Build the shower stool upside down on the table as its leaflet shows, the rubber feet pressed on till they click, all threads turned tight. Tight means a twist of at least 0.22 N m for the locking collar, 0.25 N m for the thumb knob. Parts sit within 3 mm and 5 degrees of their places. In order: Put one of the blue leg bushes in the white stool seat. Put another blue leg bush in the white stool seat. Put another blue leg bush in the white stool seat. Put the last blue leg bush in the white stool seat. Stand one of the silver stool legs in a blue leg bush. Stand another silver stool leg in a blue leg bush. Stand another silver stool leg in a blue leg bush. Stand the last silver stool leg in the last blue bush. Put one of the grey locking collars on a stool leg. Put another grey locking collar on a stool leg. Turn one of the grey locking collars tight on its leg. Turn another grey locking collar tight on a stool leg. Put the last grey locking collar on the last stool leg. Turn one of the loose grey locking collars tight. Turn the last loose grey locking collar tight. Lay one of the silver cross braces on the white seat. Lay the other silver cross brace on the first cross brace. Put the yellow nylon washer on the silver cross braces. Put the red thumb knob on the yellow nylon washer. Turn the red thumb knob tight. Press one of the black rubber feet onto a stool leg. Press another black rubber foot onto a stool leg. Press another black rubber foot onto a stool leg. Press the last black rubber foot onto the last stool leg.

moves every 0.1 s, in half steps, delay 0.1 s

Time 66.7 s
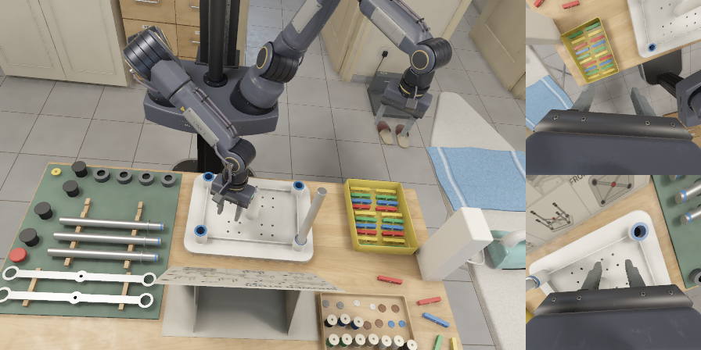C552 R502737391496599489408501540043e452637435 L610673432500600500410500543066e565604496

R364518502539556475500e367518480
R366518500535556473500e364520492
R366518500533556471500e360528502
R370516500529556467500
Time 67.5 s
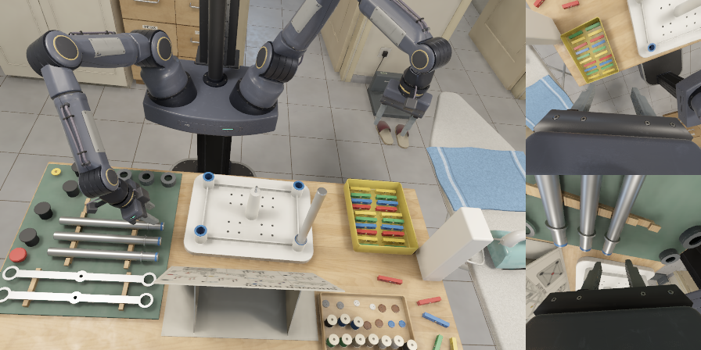C552 R449744391547587517466500594043e396646437 L610673432500600500410500543066e565604496

R428510494507540470500e419544540
R450512494505532476500e437542532
R466512495503526480500
R486514498500518486500
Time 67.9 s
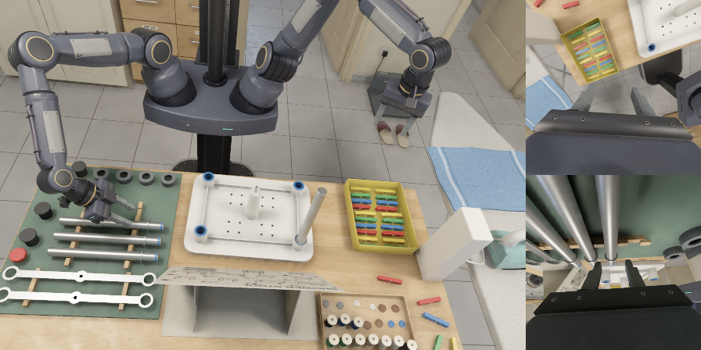C552 R435746390566575505493500600043e378655447 L610672432500600500410500543066e565604496

R494516500500512492500
R500510502
hold
hold
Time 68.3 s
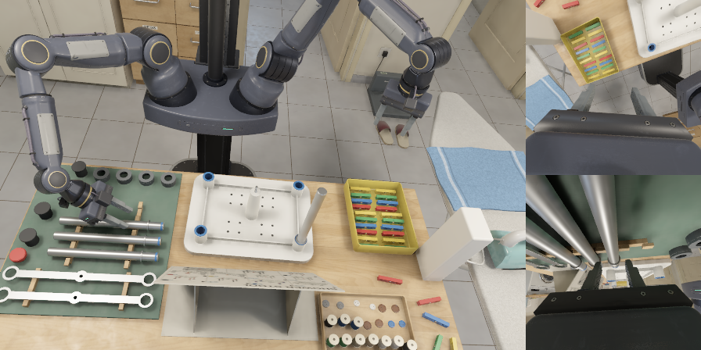C552 R434749389571571500500500600043e374659449 L610672432500600500410500543066e565604496

hold
hold
hold
R502500500
hold
hold
R500498502
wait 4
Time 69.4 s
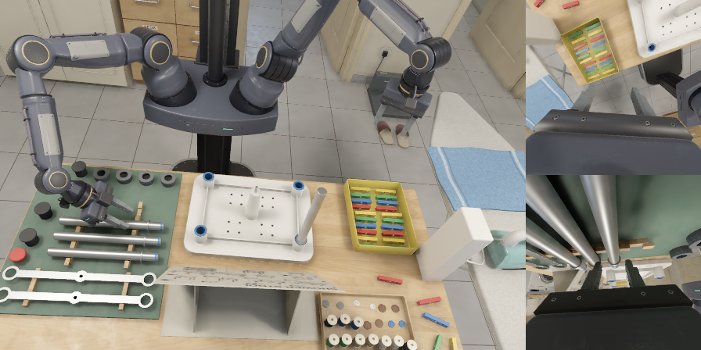C552 R434749389570571500500500600043e374659449 L610672432500600500410500543066e565604496

hold
R500512502500498500500
R500528502
R500536502500498498500
R500532502
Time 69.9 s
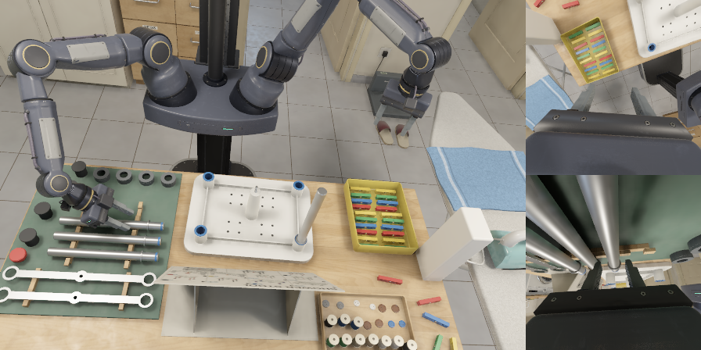C552 R434753389571571501499500600043e375661448 L610672432500600500410500543066e565604496

R500528502
R500522504
R500512502
R500504502
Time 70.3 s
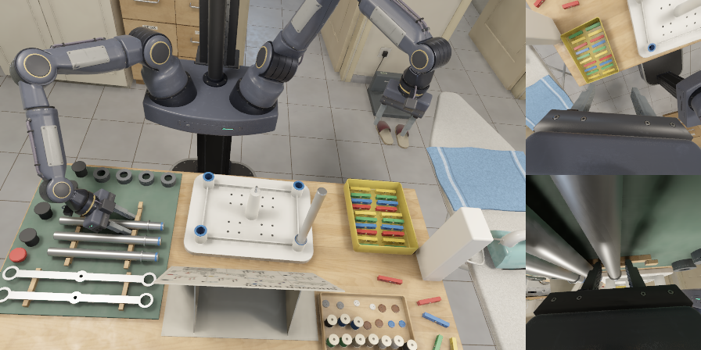C552 R434759390571570501499500600043e374666446 L610672432500600500410500543066e565604496

hold
R500498502500500502467
hold
hold
